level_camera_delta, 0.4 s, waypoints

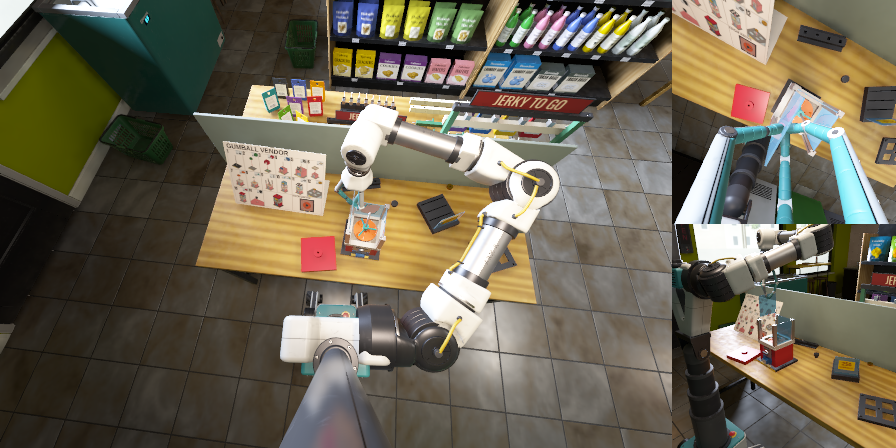R 56 751 366, 0 100 0, 98 0 -19, 0, tips 0 -6 198, 5 4 198, -3 4 198. Base. Camera 1125, 0 93 36, 100 0 0

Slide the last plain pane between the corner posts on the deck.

R499503500501502500540t500524490i471483483m531479480 B500500500
